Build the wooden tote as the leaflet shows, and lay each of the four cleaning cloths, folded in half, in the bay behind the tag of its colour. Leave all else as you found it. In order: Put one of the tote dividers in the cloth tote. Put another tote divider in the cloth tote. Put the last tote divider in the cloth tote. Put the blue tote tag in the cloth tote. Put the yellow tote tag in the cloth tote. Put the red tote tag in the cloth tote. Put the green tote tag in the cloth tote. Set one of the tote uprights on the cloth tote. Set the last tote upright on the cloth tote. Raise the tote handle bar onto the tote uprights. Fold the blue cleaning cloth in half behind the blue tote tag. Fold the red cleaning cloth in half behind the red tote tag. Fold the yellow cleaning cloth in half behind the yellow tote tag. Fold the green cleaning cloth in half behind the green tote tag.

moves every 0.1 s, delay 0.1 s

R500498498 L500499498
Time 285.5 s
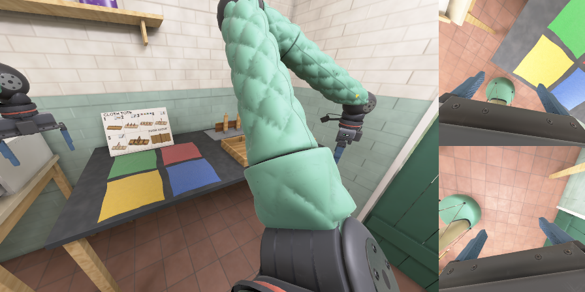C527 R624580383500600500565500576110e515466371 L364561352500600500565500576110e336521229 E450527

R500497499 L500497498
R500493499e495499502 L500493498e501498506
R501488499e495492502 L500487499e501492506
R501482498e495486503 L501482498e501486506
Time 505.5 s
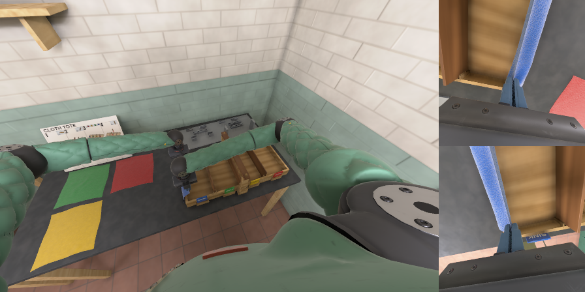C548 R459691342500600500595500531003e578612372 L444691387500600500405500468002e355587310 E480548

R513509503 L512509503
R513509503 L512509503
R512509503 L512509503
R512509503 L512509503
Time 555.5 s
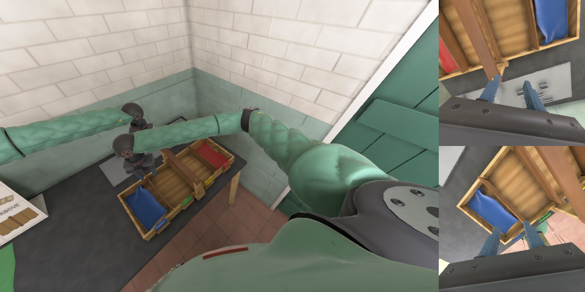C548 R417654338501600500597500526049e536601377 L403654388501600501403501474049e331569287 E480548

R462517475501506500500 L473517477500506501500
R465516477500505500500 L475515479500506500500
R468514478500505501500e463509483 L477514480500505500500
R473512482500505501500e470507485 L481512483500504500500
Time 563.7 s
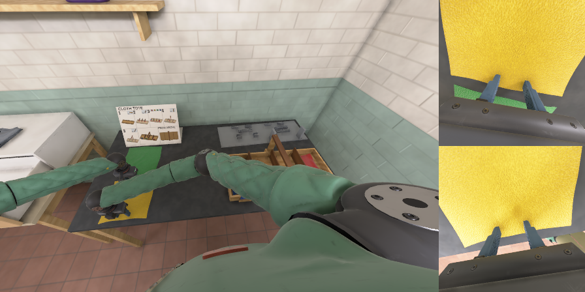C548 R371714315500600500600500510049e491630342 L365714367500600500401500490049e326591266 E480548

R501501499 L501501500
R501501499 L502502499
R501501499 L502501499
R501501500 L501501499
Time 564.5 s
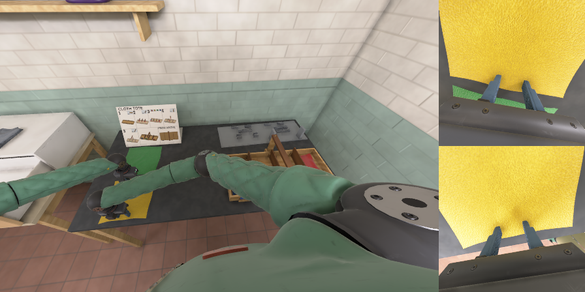C548 R370715315500600500600500510045e491631342 L365715367500600500401500489045e326592267 E480548

R501501500500500500494 L501501499500500500494
hold
hold
hold
R502501500500500500495 L501501499500500500494
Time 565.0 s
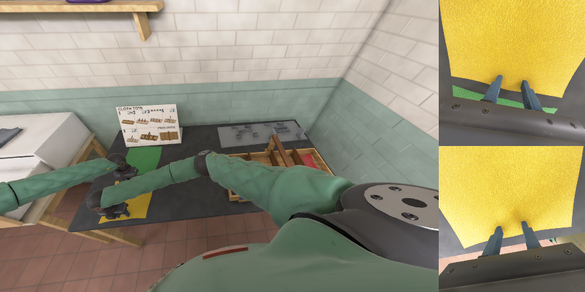C548 R370715315500600500600500510040e491631342 L365715367500600500401500489040e326592267 E480548

hold
hold
hold
R502501500500500500494 L502500499500501500495
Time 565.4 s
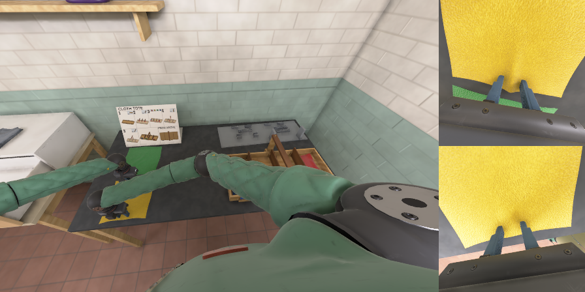C548 R370715315500600500600500510035e491631342 L365715367500600500401500489034e326592267 E480548

hold
L502501499
hold
R502501500501500500495 L502501499500500500495
hold
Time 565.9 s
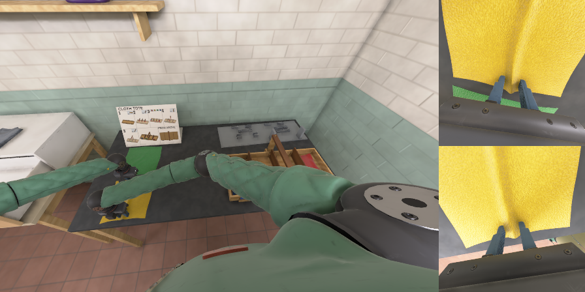C548 R371715315500600499600500510030e491631342 L365715367500600500401500490030e326592267 E480548

hold
hold
R502501500500500500494 L502500499500500500494
hold
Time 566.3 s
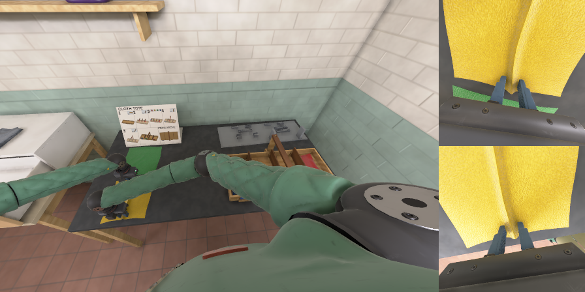C548 R371715315500600500600500510020e491631342 L365715367500600500401500490020e326592267 E480548

L501501499
hold
R501501500500500500495 L501501499499500500494
hold
hold
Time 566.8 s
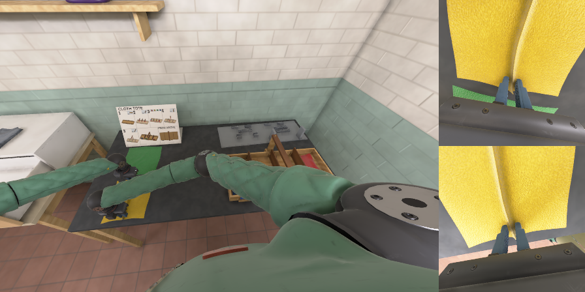C548 R370715315500600500600500510015e491631342 L365715367500600500401500490015e326592267 E480548

hold
R502501500500500500494 L502501499500500500495
hold
hold
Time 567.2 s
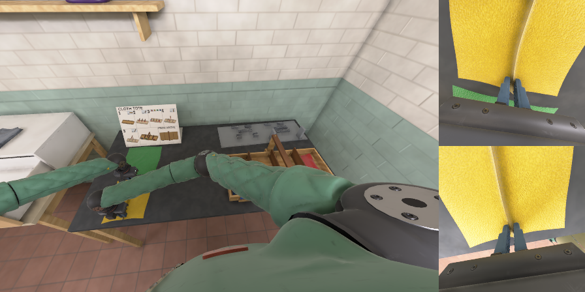C548 R370715315500600500600500510010e491631342 L365715367500600500401500490010e326592267 E480548

hold
R501501500501500500495 L502501498500500500495
R501501500501500500495 L502500498500500500495
hold
L501501499
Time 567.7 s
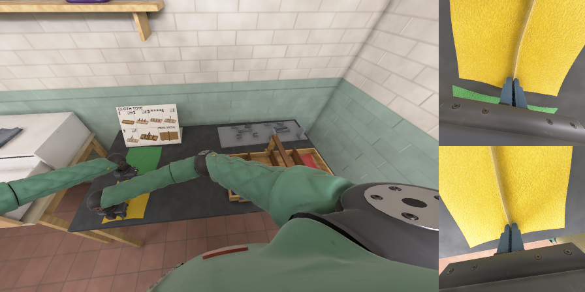C548 R370715315500600500600500510003e491631342 L365715367500600500401500490003e326592267 E480548

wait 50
R501496500 L502497498
R501491500 L502492498
R501484499 L501485499
R502478499 L501478499
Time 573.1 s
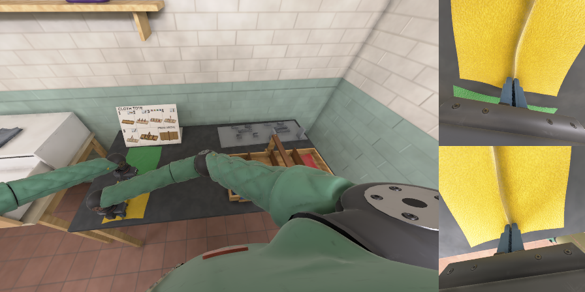C548 R371714315500600500600500510003e491630342 L365714367500600500401500490003e326592266 E480548

R502473499 L502472499
R502469499e496488506 L502467499
R501463499e495485508 L502463499
R501459500e495484509 L502461499
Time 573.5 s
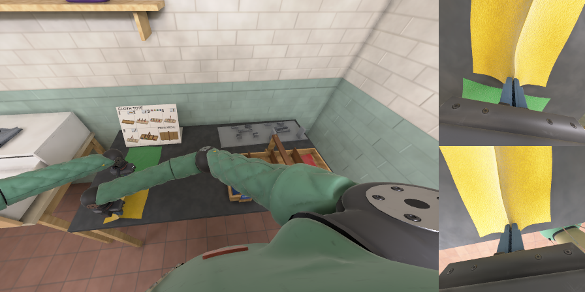C548 R371702315500600501600500510003e492625346 L365702367500600500401500490003e323586263 E480548

R504458501e498485510 L504458501
R508458503499499500500e501484512 L508458503
R515460505499498500500 L512459506500498500500
R521462510500496500500 L515461508500497500500
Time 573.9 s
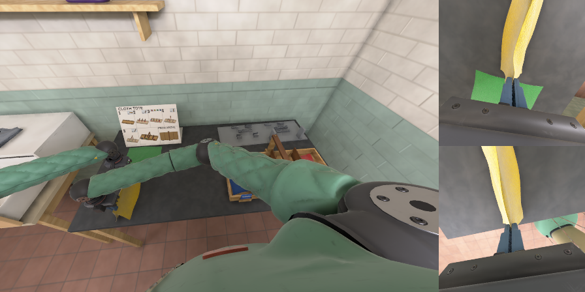C548 R373686315500600500599500511003e495619353 L367686367500600500401500490003e321579261 E480548

R528466513500495500500 L520465511500496500500
R533468516500495500500 L524467514500495500500e506492519
R536468517500495500500 L526468516499494500500e508492523
R536470517500494499500 L526470516499494500500e509495523
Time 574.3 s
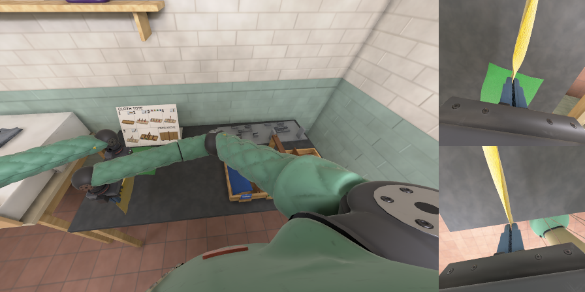C548 R382674320499600500599501516003e503615360 L374674372500600501401500484003e321575265 E480548

R536472518500494499500e527483521 L527472515500494500500e510496524
R537473519500494499500e530483521 L528473516500494500500
R539475520500494500500e534486519 L529475517500495500500
R541478521500494500500e537488518 L530477519500494500500
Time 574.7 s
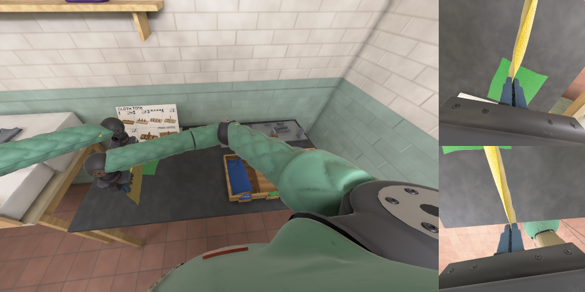C548 R396662327500600500597500524003e516609369 L384663378500600500403500476003e324572272 E480548

R542483522500494499500e538489516 L531482519500494500500
R543485524500494499500e540489515 L532485520500493500500
R544487525499493499500e543489513 L533487520500493500500
R544488524499493500500e545488512 L533487520500494501500
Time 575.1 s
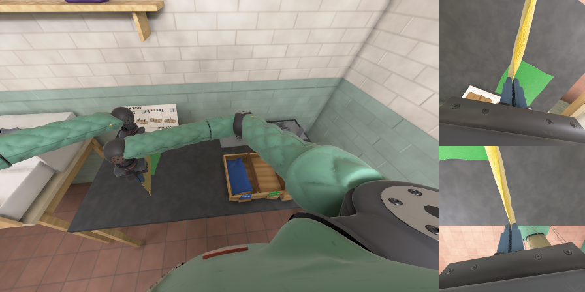C548 R413655337500600501595500533003e533603376 L396655386500600500405500467003e329570282 E480548

R544488525500494500500 L533487521500494500500
R544488525500494500500 L533488520500493500500
R544488526500493499500 L533488519501493500500
R545488526500493499500 L534488520501493500500
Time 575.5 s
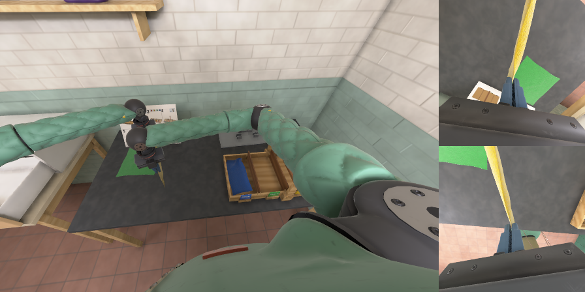C548 R430650347499600500591501541003e552598380 L408651394500600500409500459003e336570293 E480548

R543489525500494500500e544486503 L533488520500494500500
R544488526500494500500e546484502 L534488520500494500500
R544488526500493500500e545484500 L533487520500493501500
R544488526500493500500 L533488519500493500500
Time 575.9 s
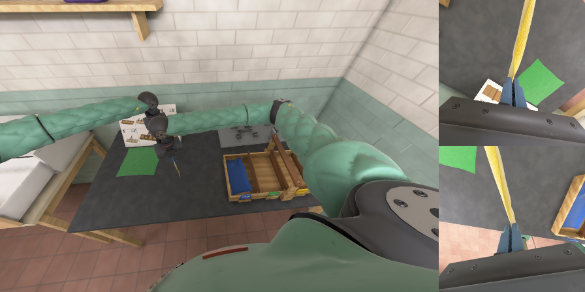C548 R447646357499600500587501550003e571592381 L421646403500600500413500451003e344569304 E480548

R543488526500493500500 L534487519501493500500
R543488526500494499500 L533488519501493500500
R542488525500494499500 L533488519500494500500
R542488525500493500500e540486491 L532488518500494500500
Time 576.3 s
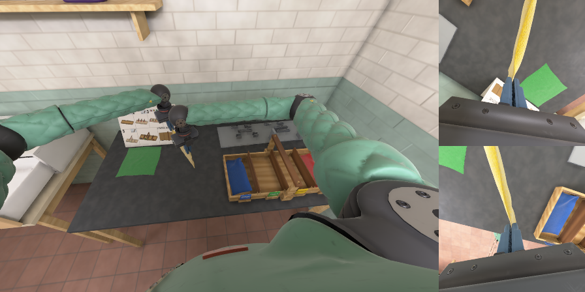C549 R465642368499600500582501558003e590586379 L435642411500600500419500442003e354569313 E480548

R539489524500494500500e536485491 L530488517500494500500
R536490523500494499500 L528489516501494500500
R531491520500495499500 L524490514501495500500
R528491518501495500500 L522491511501495500500
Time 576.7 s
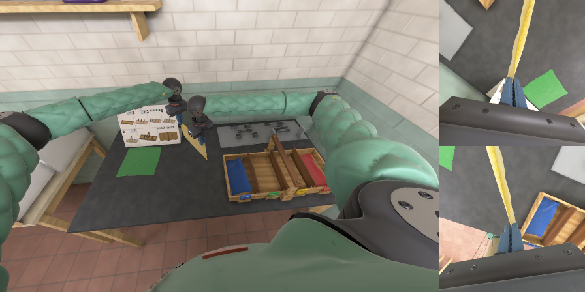C549 R481638379500600499576501565003e607580374 L447638418500600500424500435003e364568322 E480548

R524491515501496500500 L519492510500496500500
R521492513500497499500 L516493508500497500500
R517494511500497499500 L514494507500497500500
R514495509 L510495505
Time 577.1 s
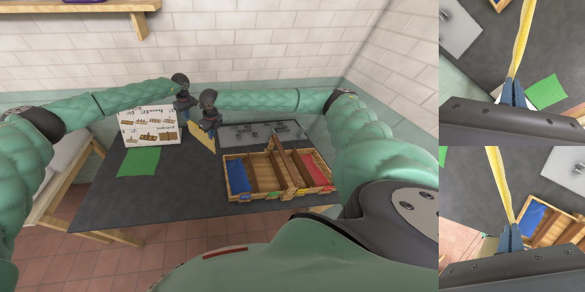C549 R493635387500600500572500570003e618576370 L456635424500600500428500431003e373567328 E480548

R510496505500498500500 L508496504501498500500
R507497503 L505496502
R503498501 L503497500500499500500
hold
